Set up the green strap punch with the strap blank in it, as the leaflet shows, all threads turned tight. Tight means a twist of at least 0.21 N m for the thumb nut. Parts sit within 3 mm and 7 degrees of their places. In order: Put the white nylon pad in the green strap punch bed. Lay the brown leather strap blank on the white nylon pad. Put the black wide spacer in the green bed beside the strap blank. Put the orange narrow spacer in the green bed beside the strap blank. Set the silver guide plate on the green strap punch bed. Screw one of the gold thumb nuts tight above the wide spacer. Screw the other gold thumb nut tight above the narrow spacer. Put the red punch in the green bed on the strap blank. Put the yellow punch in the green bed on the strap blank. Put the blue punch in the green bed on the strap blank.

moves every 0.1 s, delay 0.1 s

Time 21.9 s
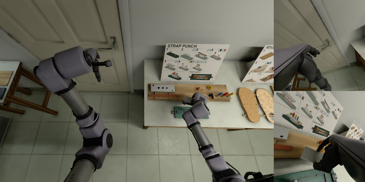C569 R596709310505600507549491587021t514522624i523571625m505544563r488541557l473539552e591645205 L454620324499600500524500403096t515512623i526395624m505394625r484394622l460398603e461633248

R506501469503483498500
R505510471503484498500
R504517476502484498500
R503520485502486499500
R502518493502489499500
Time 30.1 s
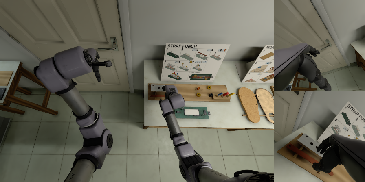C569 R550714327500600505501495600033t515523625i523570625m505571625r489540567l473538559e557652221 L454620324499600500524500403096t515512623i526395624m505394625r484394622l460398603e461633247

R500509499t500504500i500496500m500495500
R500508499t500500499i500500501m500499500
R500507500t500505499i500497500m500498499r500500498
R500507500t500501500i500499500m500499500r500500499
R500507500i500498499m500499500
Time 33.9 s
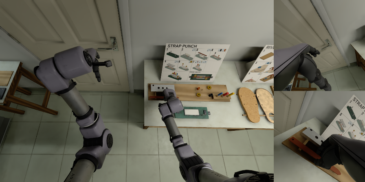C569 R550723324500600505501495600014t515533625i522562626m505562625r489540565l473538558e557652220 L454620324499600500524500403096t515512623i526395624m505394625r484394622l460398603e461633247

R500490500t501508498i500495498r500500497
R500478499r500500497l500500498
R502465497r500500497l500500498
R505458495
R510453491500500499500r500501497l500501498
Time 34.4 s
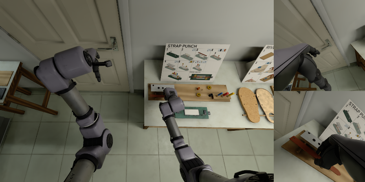C569 R550714323500600505501495600014t515533625i522562625m505561625r489540561l473538555e558652218 L454620324499600500524500403096t515512623i526395624m505394625r484394622l460398603e461633247

R516453486500499499500
R523457481
R531463477m500496499r500501499l500501499
R537475473
R542485471499500499500
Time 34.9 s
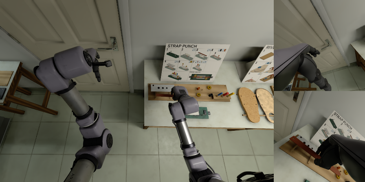C569 R562690314501600506500494600014t515533625i522562625m505561625r488542558l473539553e575650205 L454620324499600500524500403096t515512623i526395624m505394625r484394622l460398603e461633247

R544497472
R545506474500499499500
R544517476
R542526479
R537534482
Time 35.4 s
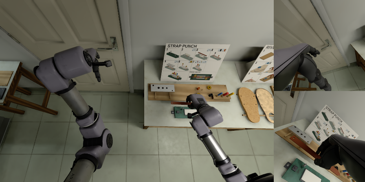C569 R582691302502600505499495600014t515533625i522562625m505561626r488542557l472539553e603637196 L454620324499600500524500403096t515512623i526395624m505394625r484394622l460398603e461633247

R532538486500500499500
R523539491
R515538494
R508532497
R504524499
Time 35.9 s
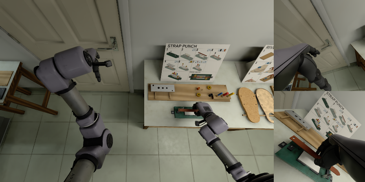C569 R597712295503600505499495600014t515533625i522562625m505561626r488542557l472539553e607634195 L454620324499600500524500403096t515512623i526395624m505394625r484394622l460398603e461633247

R501513500
hold
R500500500
hold
hold
hold
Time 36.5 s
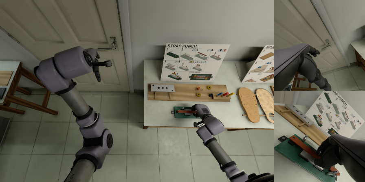C569 R598717295503600505499495600014t515533625i522562625m505561626r488542557l472539553e605635195 L454620324499600500524500403096t515512623i526395624m505394625r484394622l460398603e461633247

R500501502499498498500
R501502502499496497500
R500503502
R501503500500499498500
R500503500
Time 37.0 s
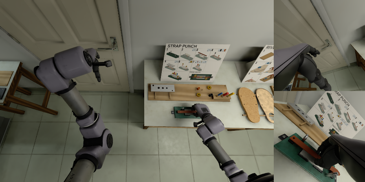C569 R598718295506600505495496600014t515533625i522562625m505561626r488542557l472539553e604636196 L454620324499600500524500403096t515512623i526395624m505394625r484394622l460398603e461633247

R500503500500500500500
R500502500500500502500
R501501500500500503500
R501501500
R500501500500500501500
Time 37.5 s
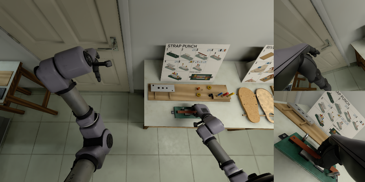C569 R598719295504600504495496600014t515533625i522562625m505561626r488542557l472539553e604636196 L454620324499600500524500403096t515512623i526395624m505394625r484394622l460398603e461633247

hold
hold
R500500500t500507498i500497499
Rt500502500i500499500m500499500
Rt500499500i500501500m500501500
hold
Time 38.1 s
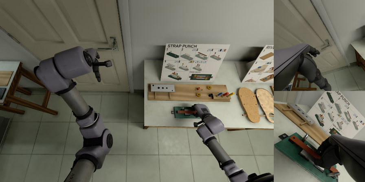C569 R598719295504600504495496600015t515532625i522563625m505562626r488542557l472539553e604636197 L454620324499600500524500403096t515512623i526395624m505394625r484394622l460398603e461633247

Rt500499500i500501500m500501500
Rt500499500i500501500m500501500
Rt500497500i500503500m500503500
Rt500494500i501505500m500505500r500499502l500499502
Rr500499505l500499504
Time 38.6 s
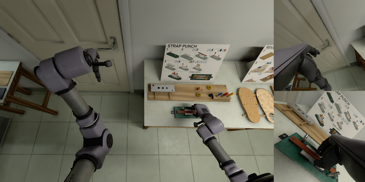C569 R598719295504600504495496600021t515529625i522565625m505565626r488542557l472539553e604636197 L454620324499600500524500403096t515512623i526395624m505394625r484394622l460398603e461633247

Ri500501500m500502499r500499506l500499505
Rt500499499r500499505l500499504
Rr500499504
hold
Rl500500501
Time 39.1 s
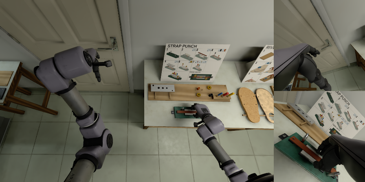C569 R598719295504600504495496600027t515525624i522567625m505568625r489540565l473537559e604636197 L454620324499600500524500403096t515512623i526395624m505394625r484394622l460398603e461633247

R500498501
R502492502500500499500
R506485505499499498500
R516483513499498495500
R525485522498498493500
R532488528498497492500
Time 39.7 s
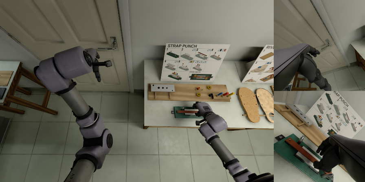C569 R603713299508600504493497600028t515525624i522567625m505568625r489540566l473537559e611633201 L454620324499600500524500403096t515512623i526395624m505394625r484394622l460398603e461633247

R535489532498496490500
R537491532498496490500
R535493532498497490500
R535494532498497490500
R535495531498496490500
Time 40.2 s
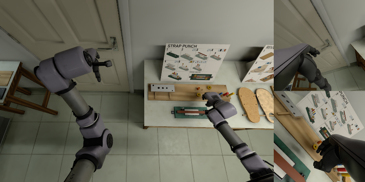C569 R620709313523597501488502599028t515525624i522567625m505568625r489540566l473537559e616631213 L454620324499600500524500403096t515512623i526395624m505394625r484394622l460398603e461633247

R532498527498497491500
R526500523499498493500
R518504517499498494500
R513506512499498495500
R507505506
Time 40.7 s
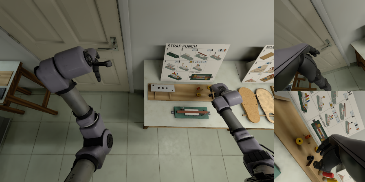C569 R636708327537593499483508598028t515525624i522567625m505568625r489540566l473537559e613634229 L454620324499600500524500403096t515512623i526395624m505394625r484394622l460398603e461633247

hold
hold
hold
R499507500
R499515500
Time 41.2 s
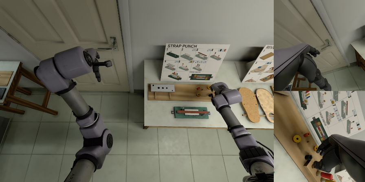C569 R637709328538592499482508598028t515525624i522567625m505568625r489540566l473537559e612634230 L454620324499600500524500403096t515512623i526395624m505394625r484394622l460398603e461633247

R499521500
R499522501
R500519500
R500515500
R500508500
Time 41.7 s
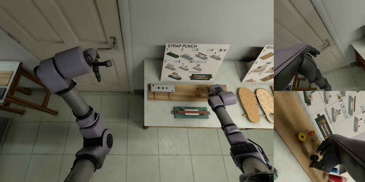C569 R637719328538592499482508598028t515525624i522567625m505568625r489540566l473537559e605638235 L454620324499600500524500403096t515512623i526395624m505394625r484394622l460398603e461633247

hold
hold
hold
Ri500498500m500499500
Rt500504500i500495500m500496500
hold
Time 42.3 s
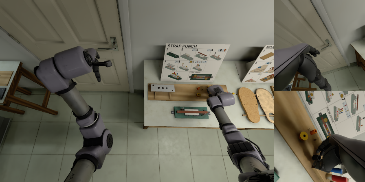C569 R637721328538592499482508598025t515526624i522565625m505566625r489540566l473537559e604638235 L454620324499600500524500403096t515512623i526395624m505394625r484394622l460398603e461633247

Ri500495500m500496500
Rt500503500i500495500m500496500
Rt500503500i500495500m500496500
Ri499495500m500496500
Rt500498500i499494500m500498500
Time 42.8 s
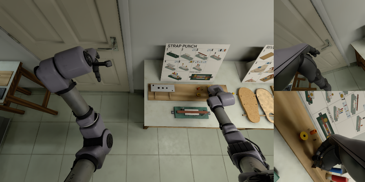C569 R637720328538592499482508598015t515530624i521559626m505561625r489540566l473537559e604638235 L454620324499600500524500403096t515512623i526395624m505394625r484394622l460398603e461633247

Rt500502499i500498499
Rt501508498i500498498m500498498r500500498l500500499
Rt501512497i500498498m500497498r500500497l500500497
Rt501508499i500499500
R500499500i500497499r500500497l500500497
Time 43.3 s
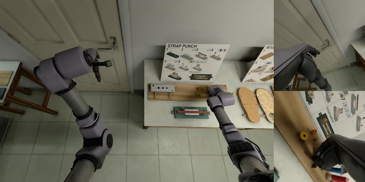C569 R637720328538592499482508598012t515532623i521557625m505560625r489540563l473538557e604638235 L454620324499600500524500403096t515512623i526395624m505394625r484394622l460398603e461633247

R497492499m500496499r500500497l500500498
R493484496t500507499i500495499m500495499l500500498
R480480490t500507498r500500497l500500498
R467482485
R457485480500499500500t500509497m500495497r500501497l500501498
